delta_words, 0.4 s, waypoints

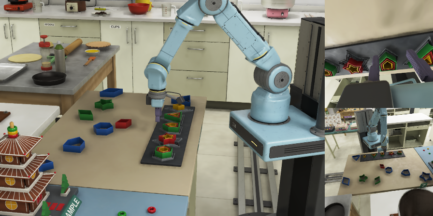R -15 660 1617, 1 100 0, 11 0 99, 57. Base. Camera 1527, 0 36 93, 100 0 0

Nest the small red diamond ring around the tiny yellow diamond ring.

R left 139 down 11 away 47 ccw 5 B500500500
